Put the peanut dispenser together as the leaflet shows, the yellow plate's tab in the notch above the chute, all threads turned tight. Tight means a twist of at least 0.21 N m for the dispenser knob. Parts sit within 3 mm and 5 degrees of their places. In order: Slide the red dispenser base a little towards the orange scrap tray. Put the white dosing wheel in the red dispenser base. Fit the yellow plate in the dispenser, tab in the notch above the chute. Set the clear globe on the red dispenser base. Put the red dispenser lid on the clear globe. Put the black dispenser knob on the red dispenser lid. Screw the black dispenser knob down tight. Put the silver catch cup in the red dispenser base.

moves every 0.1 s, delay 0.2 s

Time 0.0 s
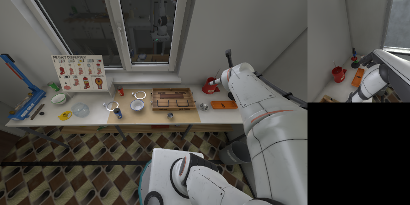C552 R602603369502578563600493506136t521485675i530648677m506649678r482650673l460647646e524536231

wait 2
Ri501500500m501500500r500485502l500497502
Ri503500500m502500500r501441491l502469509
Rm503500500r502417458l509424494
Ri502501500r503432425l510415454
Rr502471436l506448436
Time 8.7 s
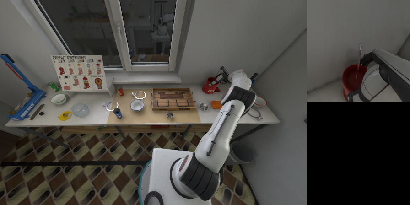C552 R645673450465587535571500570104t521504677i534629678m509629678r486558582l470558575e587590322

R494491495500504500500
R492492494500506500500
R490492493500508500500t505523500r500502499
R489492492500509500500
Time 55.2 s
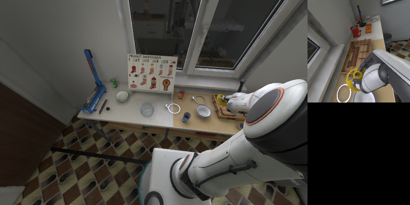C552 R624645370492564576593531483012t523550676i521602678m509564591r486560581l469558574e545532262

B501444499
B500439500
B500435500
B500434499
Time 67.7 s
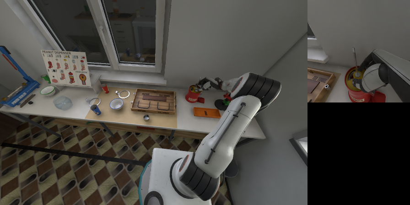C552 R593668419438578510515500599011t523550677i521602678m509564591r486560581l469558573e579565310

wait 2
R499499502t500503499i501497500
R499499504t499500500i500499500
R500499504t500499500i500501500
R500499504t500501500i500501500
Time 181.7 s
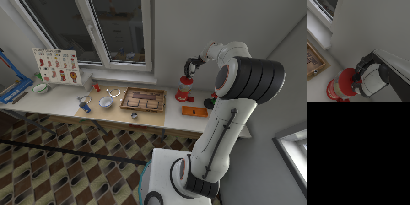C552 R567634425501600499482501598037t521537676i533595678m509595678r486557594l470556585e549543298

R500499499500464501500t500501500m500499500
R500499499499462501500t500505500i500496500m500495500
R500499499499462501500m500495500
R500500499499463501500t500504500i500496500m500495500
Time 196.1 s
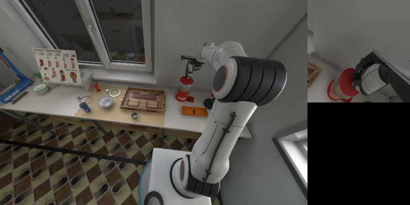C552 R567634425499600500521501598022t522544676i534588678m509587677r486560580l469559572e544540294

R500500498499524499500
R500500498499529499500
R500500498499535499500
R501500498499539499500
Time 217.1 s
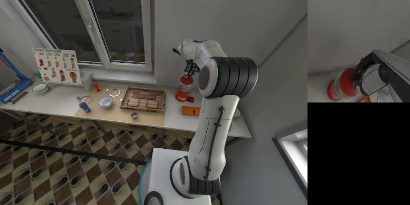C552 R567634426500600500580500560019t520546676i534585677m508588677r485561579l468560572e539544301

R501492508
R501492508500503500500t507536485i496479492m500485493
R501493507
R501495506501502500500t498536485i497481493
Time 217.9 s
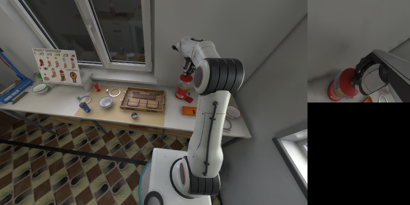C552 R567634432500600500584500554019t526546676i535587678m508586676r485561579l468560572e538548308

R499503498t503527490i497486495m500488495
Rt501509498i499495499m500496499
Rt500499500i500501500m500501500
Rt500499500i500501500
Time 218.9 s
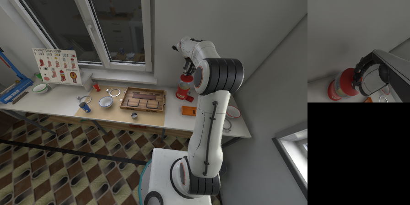C552 R567634433500600501584499554029t524542676i535592678m507593678r485561580l468559572e538548308

Rt499497500m501500500r500498509l502498507
Rm500496500r500499507l501500505
Rr500499506
Rt499500500l501500502
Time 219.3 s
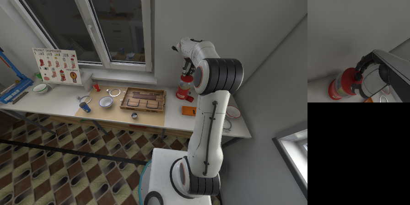C552 R567635433500600501584500554050t522532677i534601678m509605677r485558586l469555579e538549308

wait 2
Rl500500501
R501499499t500502500i500498500m500498500
R504498500t500504500i499498500m500499500l501500500
R506497501t500502500i500498500m500499500l501500500
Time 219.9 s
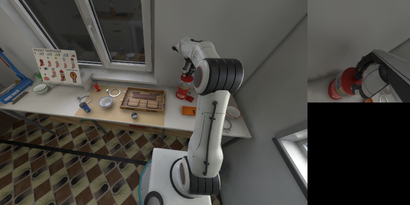C552 R567635433500600500584500554048t521532676i534601678m509601677r486557594l470555584e539549308

R505498500t500504500i500495500m500496500
Rt500504500
Ri500495500m500496500
Rt500504500i500495500m500496500
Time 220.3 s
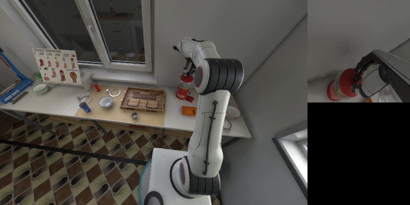C552 R569635433500600500584500554042t521535676i534598678m509599677r486557594l470555584e539549309

Rt500503500i500495500m500496500
Rt500504500i500495500m500496500
Rt500504500i500495500m500496500
Rt500504500i500495500m500496500
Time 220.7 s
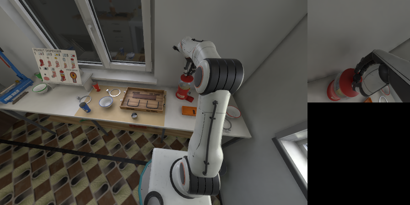C552 R569635433500600500584500554030t522541677i534590678m509593677r486557594l470555584e539549309

Rt500499500i500495500m500496500
Ri500499500m500496501
Rt500510498i499495499m500497499r500500499
Rt502526493i498489496m499492496r500501496l500501497
Rt503531490i497486495m499489494r500500496l501500496
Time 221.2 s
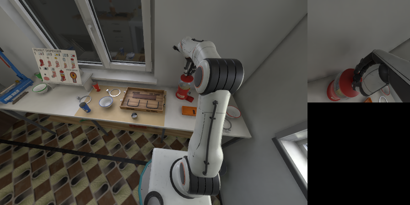C552 R569635433500600500584500554025t522541677i534586679m509588678r486557594l470555584e539549309

Rt502528491r500500496l501501496
R501497499t502528491i497485495m500488495r500500496l501501496
R501496499r500501496
R501494499t503530490m500487495r500501496l500501497
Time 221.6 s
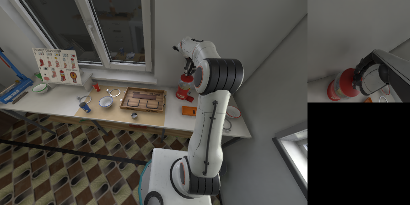C552 R569635433500600500584500554020t522544676i534585678m508587677r486557590l470556581e539549309

R501491499500499500500t503534488i497483494m499485494r500501496l500501497
R501491499500497500500t504538486i497481493m499483493r500501496l500501497
R501490499501494500500t504539484i496479492m499482491r500501496l500501497
R501490499501493500500l500501497
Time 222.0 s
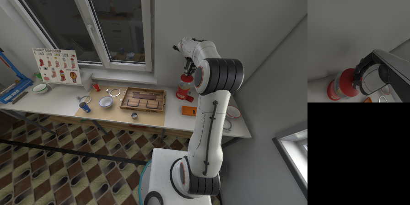C552 R569634433500600500583500555020t522545677i534585678m508587678r486558584l469558576e539549308

R501491499501492500500i496480492r499502498
R500492500501493500500
R500493499500495500500
R500496499500497500500r500502499
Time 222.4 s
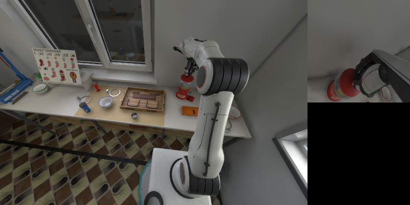C552 R569634433500600500578500562020t522545677i534585678m508587678r486559580l469559573e540547306

R501498499
hold
R500499499t503530489i497485494m500487494
Rt501510497i499495498m500495498r500499500
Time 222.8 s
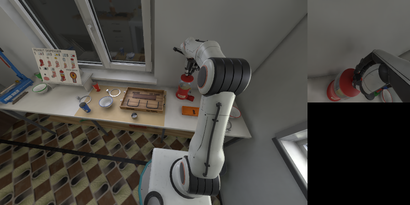C552 R569635433500600500575500567019t522545677i534585678m508587678r486561580l469559572e540547306

R500499499t500499500i500501500m500501500
Ri500502500m500501500
Rt501500500i500503500m500502500
Rt501501499i500503500m500503500
Rt501498499i500507500m500506500r500500502l500499502
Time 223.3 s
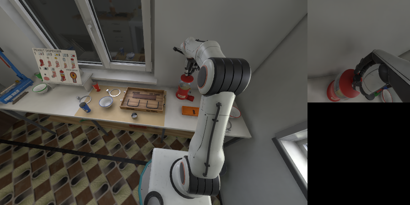C552 R569634433500600500575500566025t521541677i534586678m508588678r486560580l469559572e540547306

Rt501492499i500511500m500510500r500499502
Rt500489499i500511500m501510500r500498508l501497507
Rt500493500m501506500r500498505l501498505
Rt500498500r500499504
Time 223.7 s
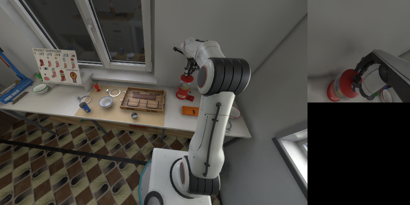C552 R569634433500600500575500567036t522538676i534594678m508595678r486560581l468558574e540547306

Rr500500503l501498504
Rr500500503
Rr500500503l501499503
Rr500500503l501501502
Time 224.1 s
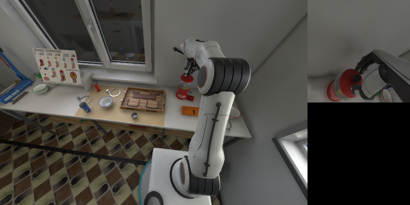C552 R569635433500600500575500566049t522531676i534601678m509601678r486558588l469555580e540547306

Rr500500503
Rl500501502
Rr500499502
R500495499
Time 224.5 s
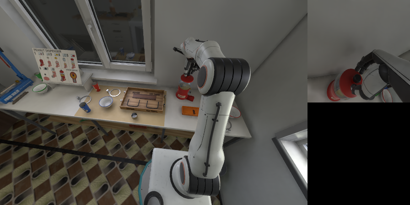C552 R569635433500600500575500566048t522531676i534601678m509601678r486558593l470555584e540547306

R500491499
R500485499
R501480498
R501476498
R501473499
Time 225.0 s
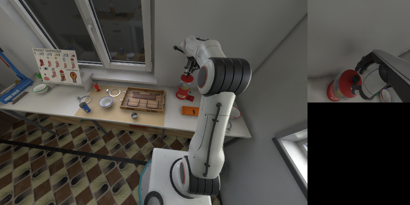C552 R569632433500600500575500566048t522531676i534601678m509601678r486557594l470555585e540547305

R500473499
R500473499
R500478499
R500485499
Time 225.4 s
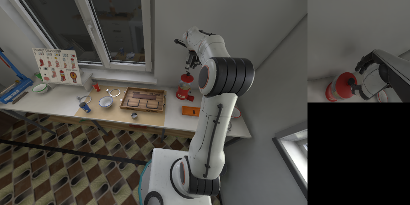C552 R569621433500600500575500566048t522531676i534601678m509601678r486557594l470555585e540546304

R500493499
hold
R501499499
hold
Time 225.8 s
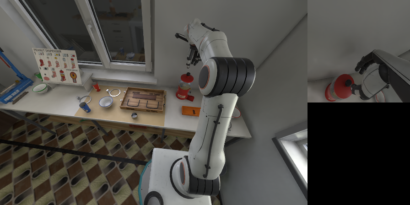C552 R569614433500600500575500566048t522531676i534601678m509601678r486557594l470555585e540545303

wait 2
Rt500499501i500503501m500499500
Rt499489503i498514503m499487492
Rt499473503i495530503m498466467
Rt500463499i490537498m499466446
Rt501467496i490530494m500481448
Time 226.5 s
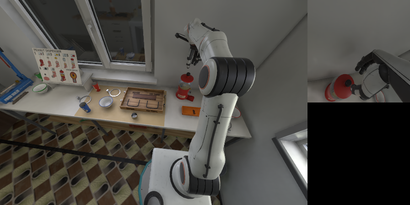C552 R569614433500600500575500566053t521528678i533606680m509597676r486557594l470555585e540545303

Rt501480496i497517496m501494469
Rt500491498i497507498m501499485
Rm501499492
Rm501500495
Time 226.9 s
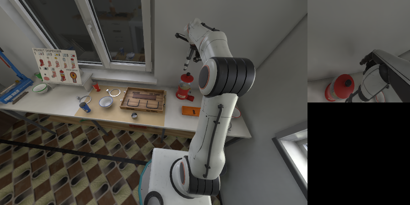C552 R569614433500600500575500566093t521490676i523645677m508563617r486557594l470555585e540545303

Ri500499500
R498499497501499502500t500510502i500495502m500500499
R494499493501498504500t500511502i500490502
R489500487502497507500t500511501i500485502
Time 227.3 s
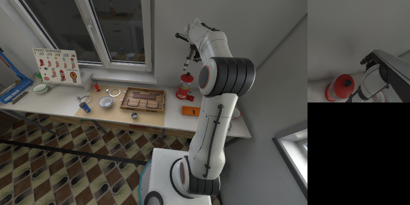C552 R569614433500600500575500566100t521484675i521649676m509562606r486557594l470555585e540545303

R481502482504496511500t500510499i500487500
R474503480505495514500t500509499i500490499
R470504481506495515500t500510500i500490500
R467506483507495516500t500512500i500487500
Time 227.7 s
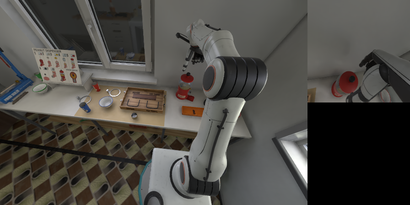C552 R565614430492600502572504569080t521497677i521634679m509562606r486557594l470555585e540541296

R466507485507496517500t500512500i500487500
R465507488508497517500t500510500i500488500
R464507490509499516500t500510500i500495500
R464508490509501516500t500509500i500495500
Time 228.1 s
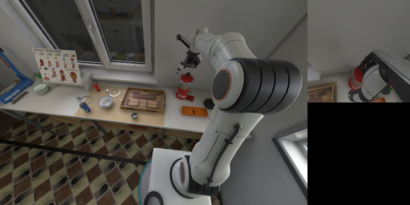C552 R548617423467594511564513576055t521513677i522617678m509562606r486557594l470555585e540536285

R465510491509502516500t500501500i500496500
R468513491509505515500t501512499i502482498m500500497r500500497l501500497
R470518490508507515500t500502500i500498500m500499500r499500500l501500500
R474523487505510514500t500511499i500492499m500500499r500500499l500500499
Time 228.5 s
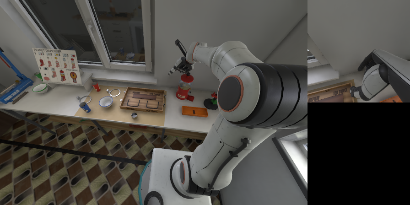C552 R531620420447582523560517578041t521523677i522609678m509562606r486557594l470555585e539534277

R477530484501512513500t499497500i498508501m500500502r500500502l500500502
R477534480498512512500r500500501l500500501
R476537477496512511500
R473538475495512510500i500502500
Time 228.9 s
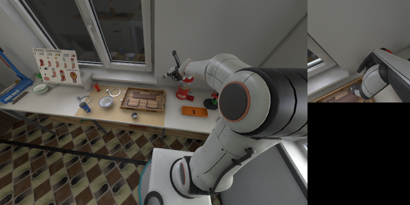C552 R519630416436568537567524570029t522531676i522601677m509562604r486557593l470555584e537533274

R470536475495510510500
R467535475495508510500
R466531476496507509500
R463529476496506509500
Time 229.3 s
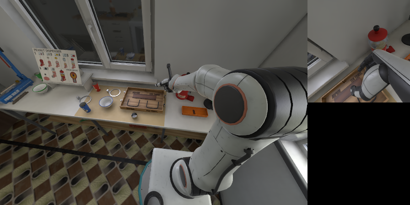C552 R508644408434560544573538557037t521526676i521607678m509562606r486557594l470555585e534533275

R461525476497504509500
R458523476498503509500
R458519477498502509500
R457515478500502507500
